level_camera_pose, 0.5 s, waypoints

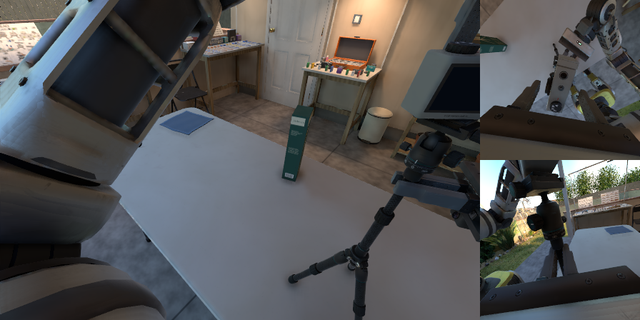R 239 213 219, -93 3 38, 38 0 93, 12. L 241 36 219, 0 100 0, -2 0 -100, 74. Base. Camera 623, 0 61 79, 100 0 0
R560553305407503538538500593012 L560509305500600500498500400074 B500500500

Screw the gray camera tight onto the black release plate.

R560553305407504538538500593009 L560508305499600500510500401084
